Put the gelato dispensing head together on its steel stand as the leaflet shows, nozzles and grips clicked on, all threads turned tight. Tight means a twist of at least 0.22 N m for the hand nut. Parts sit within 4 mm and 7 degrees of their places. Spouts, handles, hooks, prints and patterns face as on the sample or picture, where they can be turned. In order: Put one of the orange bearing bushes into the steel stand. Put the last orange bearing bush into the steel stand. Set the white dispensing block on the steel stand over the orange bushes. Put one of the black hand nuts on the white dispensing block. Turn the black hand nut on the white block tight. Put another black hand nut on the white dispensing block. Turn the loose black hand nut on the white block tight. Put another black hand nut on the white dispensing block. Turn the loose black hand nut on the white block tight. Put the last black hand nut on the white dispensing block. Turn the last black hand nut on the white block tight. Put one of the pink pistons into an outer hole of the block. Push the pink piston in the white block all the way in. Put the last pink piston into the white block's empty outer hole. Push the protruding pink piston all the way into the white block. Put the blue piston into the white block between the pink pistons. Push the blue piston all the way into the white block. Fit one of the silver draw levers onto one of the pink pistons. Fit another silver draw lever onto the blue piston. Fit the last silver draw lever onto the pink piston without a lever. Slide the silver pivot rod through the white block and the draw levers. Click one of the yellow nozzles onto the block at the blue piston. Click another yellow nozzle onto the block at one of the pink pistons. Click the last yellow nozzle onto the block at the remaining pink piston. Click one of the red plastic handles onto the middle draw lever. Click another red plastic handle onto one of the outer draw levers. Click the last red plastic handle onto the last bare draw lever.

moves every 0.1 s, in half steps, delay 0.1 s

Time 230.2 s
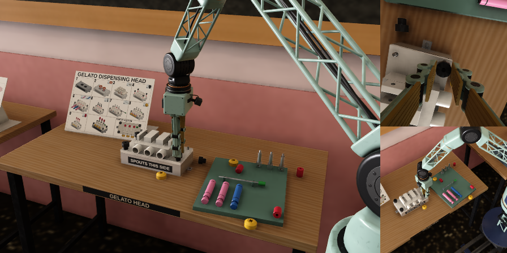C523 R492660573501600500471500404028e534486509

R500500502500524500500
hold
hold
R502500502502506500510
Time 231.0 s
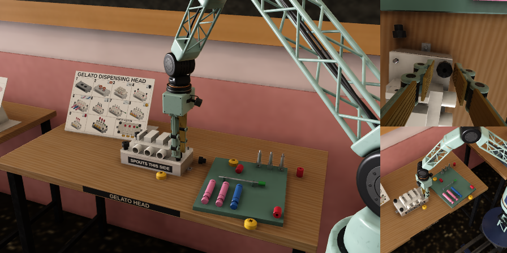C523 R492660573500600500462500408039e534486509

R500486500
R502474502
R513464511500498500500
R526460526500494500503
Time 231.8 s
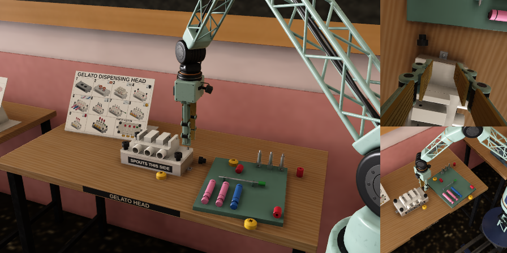C523 R506653587500600499473499404044e545484514

R556564554502486500500
R537570537502490500500
R519558517
R506538506
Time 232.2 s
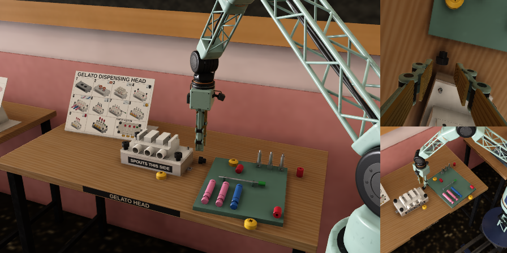C523 R515666596499600498481498402044e548494524

R500520498
hold
hold
R498498500
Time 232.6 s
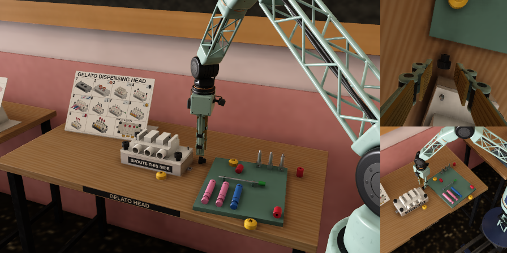C523 R515668596500600500480500402044e548495525

hold
hold
R500512500
R500526498500502500500
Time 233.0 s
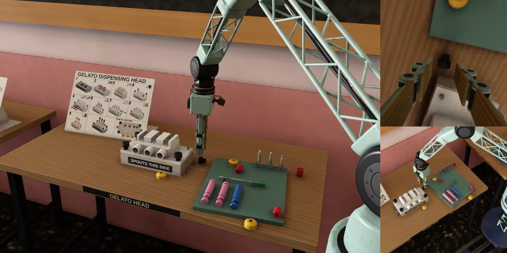C523 R515669596500600500480500402044e547496525

R498542498
R498548498500502502500
R500542500
R502526502
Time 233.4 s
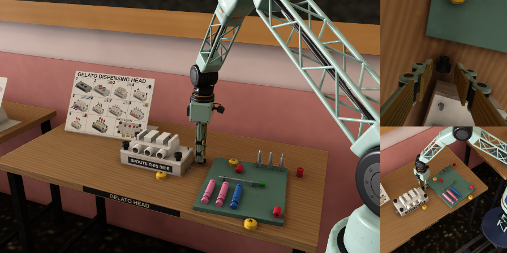C523 R514678596499600499479499402044e546502529

R500510500502500500500
hold
hold
R500500500500500500479
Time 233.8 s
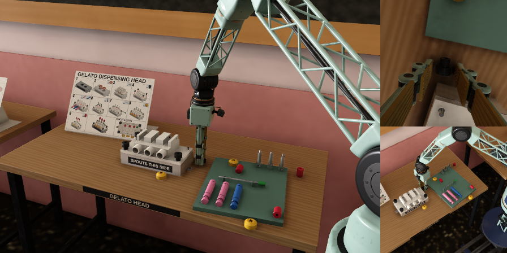C523 R514680596499600500479500402044e546502529

hold
hold
hold
hold
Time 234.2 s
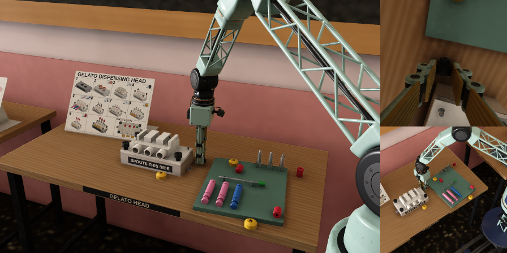C523 R514680596499600500479500402029e546503529

hold
R500500500500500500493
R500500500500500500504
hold
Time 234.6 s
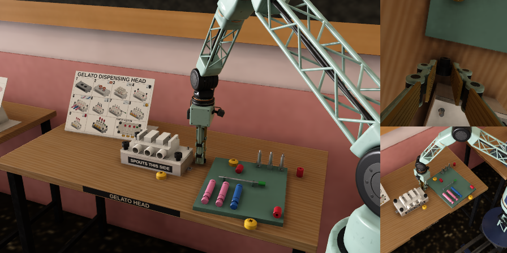C523 R514680596499600500479500402028e546503529

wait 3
R500488500
R500472500
R498450500494496506500
R496440502485492511500
R494442504474488522500
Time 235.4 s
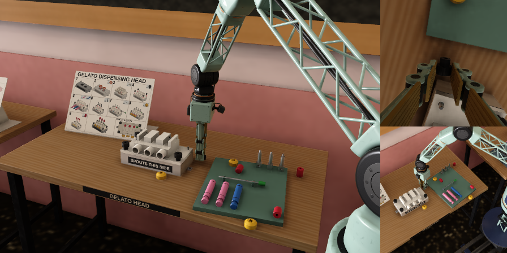C523 R514672596497600498481497402028e549498527

R490450505467486536500
R486458505466482548500
R486458505467482560500
R486464505473482568500
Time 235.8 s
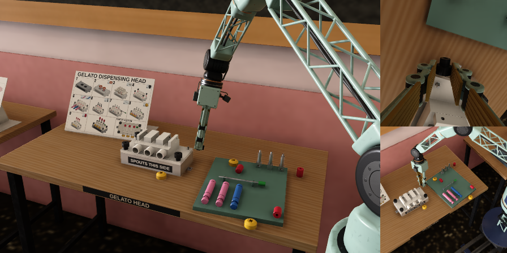C523 R512662596475594476497474403028e562503536

R487470507479484573500
R486476505484488577500
R487480507488492577500
R489486507494498580500
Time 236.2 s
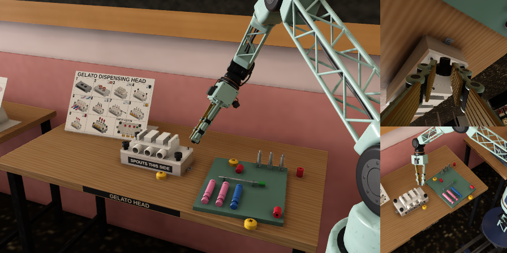C523 R509655597439568460523467408028e578519548

R492490505498502580500
R492494505502506578500
R491498507506510577500
R491512507509514567500
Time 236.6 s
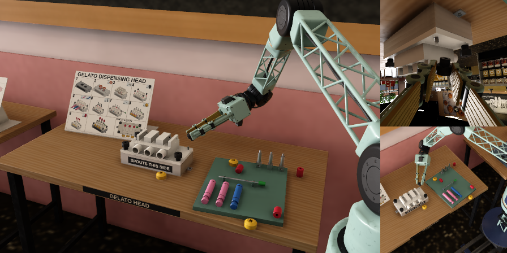C523 R507653598413528461537485408028e589541558

R496530506508516553500
R498538502503510534500
R500536500501506516500
R500524500
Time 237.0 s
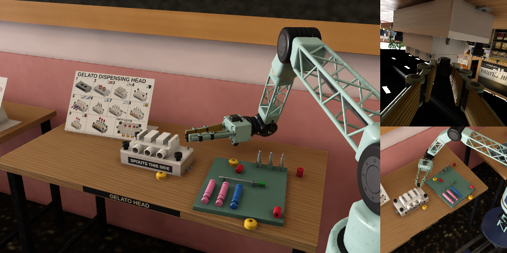C523 R506659599405500468532501405028e591561562

hold
hold
hold
R500504500
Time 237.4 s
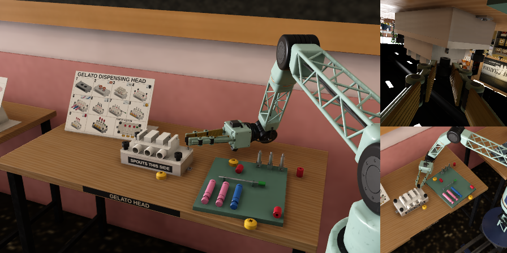C523 R506661599405500470530501405028e591561562

R500508500500498498500
R498512500
R498512500
R500512500
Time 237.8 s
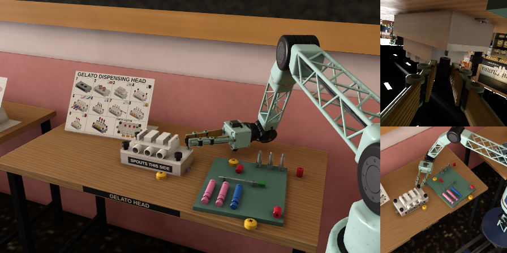C523 R505663599405501468532501405028e591563563

R500510500
R500510500500502498500
R500512500
R500510498
